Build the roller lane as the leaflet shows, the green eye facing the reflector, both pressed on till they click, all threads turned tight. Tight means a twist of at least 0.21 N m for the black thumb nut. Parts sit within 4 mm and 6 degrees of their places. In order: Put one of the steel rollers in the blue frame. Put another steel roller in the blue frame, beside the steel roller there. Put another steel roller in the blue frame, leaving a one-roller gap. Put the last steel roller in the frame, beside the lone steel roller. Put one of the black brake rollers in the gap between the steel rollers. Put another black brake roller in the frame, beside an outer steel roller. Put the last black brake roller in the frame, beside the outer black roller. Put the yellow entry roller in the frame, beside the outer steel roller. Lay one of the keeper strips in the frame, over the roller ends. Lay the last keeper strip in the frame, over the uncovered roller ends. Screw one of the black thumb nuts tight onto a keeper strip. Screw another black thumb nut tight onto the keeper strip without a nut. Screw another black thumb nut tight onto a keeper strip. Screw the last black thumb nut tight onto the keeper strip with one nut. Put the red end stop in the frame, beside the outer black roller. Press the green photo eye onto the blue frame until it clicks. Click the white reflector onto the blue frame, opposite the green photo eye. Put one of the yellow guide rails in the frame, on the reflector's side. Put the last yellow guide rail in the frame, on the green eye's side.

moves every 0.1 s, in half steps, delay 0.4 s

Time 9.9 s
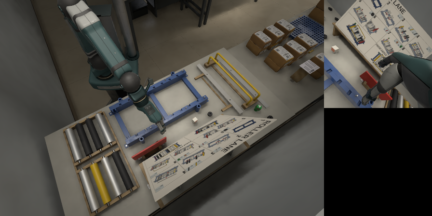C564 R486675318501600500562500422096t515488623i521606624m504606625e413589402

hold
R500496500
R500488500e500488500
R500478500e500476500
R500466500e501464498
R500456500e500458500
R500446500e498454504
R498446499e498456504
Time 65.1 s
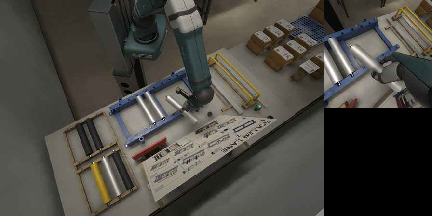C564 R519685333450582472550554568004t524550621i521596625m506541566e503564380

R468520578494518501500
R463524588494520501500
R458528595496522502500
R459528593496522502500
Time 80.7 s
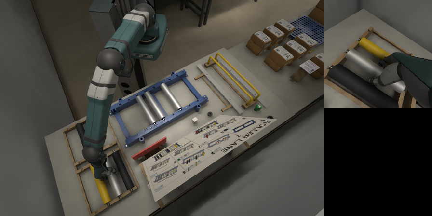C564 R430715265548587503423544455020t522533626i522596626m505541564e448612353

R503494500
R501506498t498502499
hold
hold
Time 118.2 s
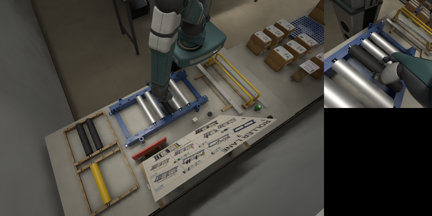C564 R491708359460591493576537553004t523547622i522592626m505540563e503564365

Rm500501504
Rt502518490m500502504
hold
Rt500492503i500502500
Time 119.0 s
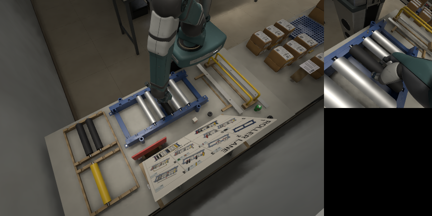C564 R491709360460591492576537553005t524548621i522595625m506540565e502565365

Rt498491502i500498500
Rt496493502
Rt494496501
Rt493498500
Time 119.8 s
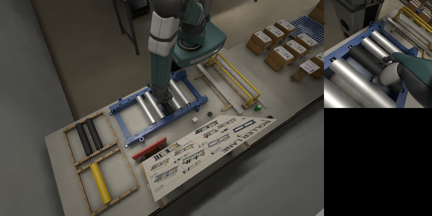C564 R492709360460591493576537553019t521535625i522596626m505542568e503566364

R500498500t506499501i500496500m500501501
R505486503500498500500t503498502i500496501
R507470504t500498502i500496501m500501501
R504446501500502500500m500501501
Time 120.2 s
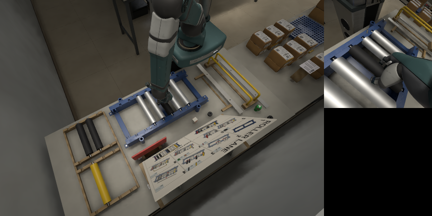C564 R491710360460592493576537553016t521538622i522595625m505542568e502566364

R499434496500508502500i499495502
R492448483500526510500i499497501
R487472472500546516500t499500500i499502499
R483488465500556518500t498500500i500504498
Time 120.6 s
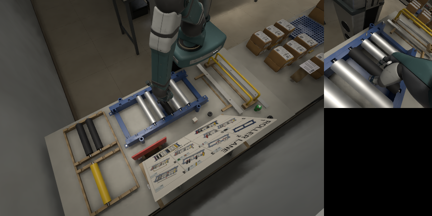C564 R492704360460591492576537554018t523536624i522594626m505544569e505561368

R481492463498558517500t498500500i500504499
R482492467498558517500i500503500
R480492468497560515500t499500500
R480492466497560515500
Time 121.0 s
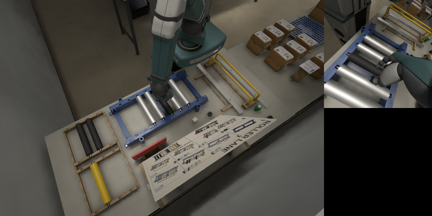C564 R490696356451587505584545531018t522536624i521593626m505544570e508557372

R480492466497560513500
R480492468497560513500
R479492470496560511500
R479492470496560511500
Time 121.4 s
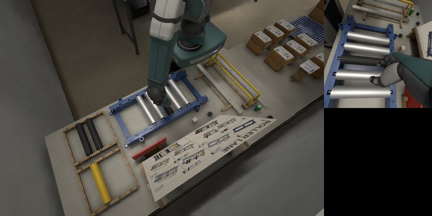C564 R485694349448582526583555494019t521536624i521596626m505544570e507558371

R478492468495560512500
R478490468494560510500
R479490472496558509500
R480492476496552507500
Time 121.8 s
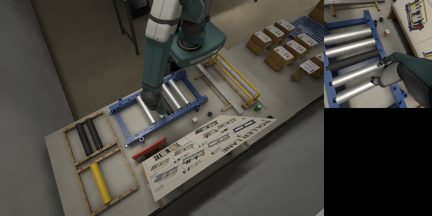C564 R481692344457578545568561459019t521536624i521596626m505544570e505559370

R483494479495544505500
R491498488497526503500
hold
R500500500
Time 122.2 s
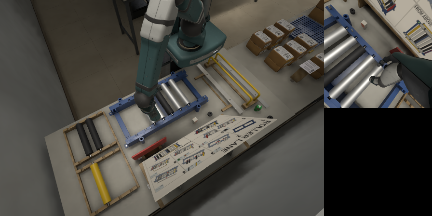C564 R477690337475578558538563432019t521536624i521596626m505544570e503560370

hold
hold
R500500500500500500500 B497500505
B493500514
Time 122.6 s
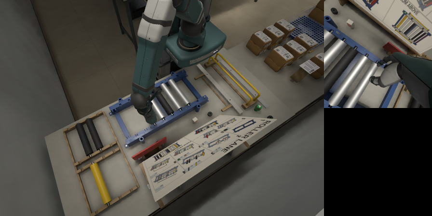C564 R477690336479578559533563429019t521536624i521596626m505544570e502561370

B488500525
R500498502 B483499535
B477499545
B473499553
R500500502 B469498560
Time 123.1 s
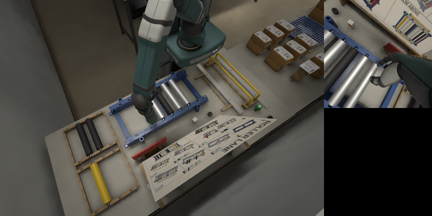C564 R478690337478578559534563430019t521536624i521596626m505544570e503561372

B466498568
R502500500 B463497573
B461497577
B459497581
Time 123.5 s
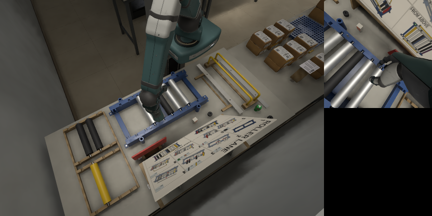C564 R486690340470578555543563435019t521536624i521596626m505544570e506561378

B458497582
B458497584
B458496584
B459497581
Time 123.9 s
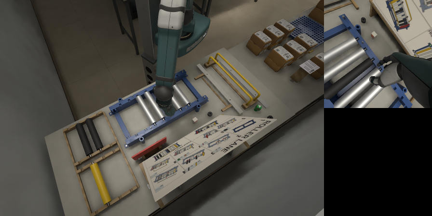C564 R498690346459578547556563446019t521536624i521596626m505544570e509561388

B460497576
B463497572
B466497569
B470498559
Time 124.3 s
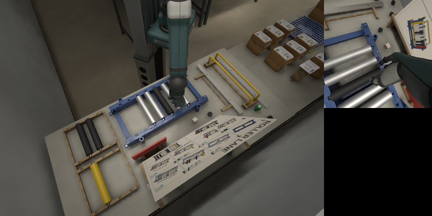C564 R509690356448578536568563462019t521536624i521596626m505544570e509561400

B474498550
B478498543
B482499535
R500500500 B487499524
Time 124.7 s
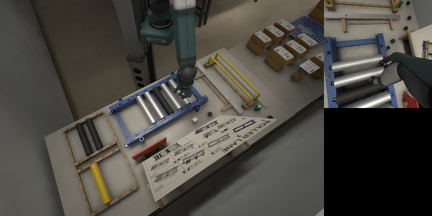C564 R516690367442578524574563477019t521536624i521596626m505544570e507561409

R498500499 B493499514
B497499504
B496499492
B491499478
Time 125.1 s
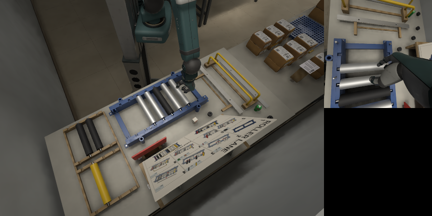C564 R518690373440578517577563485019t521536624i521596626m505544570e505561414

R496500499 B484500463
R494500498 B478500448
B473501436
B470501425
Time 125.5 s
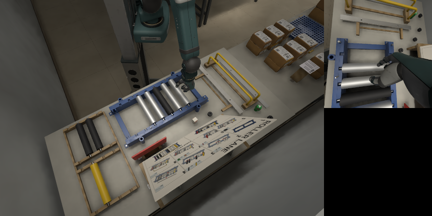C564 R516690373439578517576563485019t521536624i521596626m505544570e502560414

R497500501 B468502418
B467502415
B466503414
B466503416
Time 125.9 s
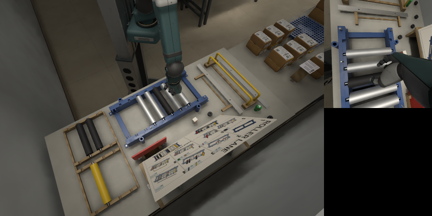C564 R493690368443578525574563475019t521536624i521596626m505544570e483561410

B468503422
B472502432
B477502442
B482502455
